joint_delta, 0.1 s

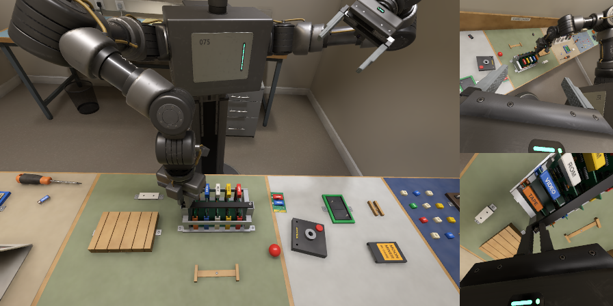R joints 116 21 -130 100 -56 18 -157, 543 -212 119, 0 0 -100, 61 79 0, 14. L joints 108 57 -54 117 -70 33 -50, 452 199 471, 26 -77 -58, -79 -51 33, 110. Torso joints 739. Base. Camera 873 -222 639, -66 26 -71, 29 95 7

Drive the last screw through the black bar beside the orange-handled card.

R481512538494462489747486 B500500500
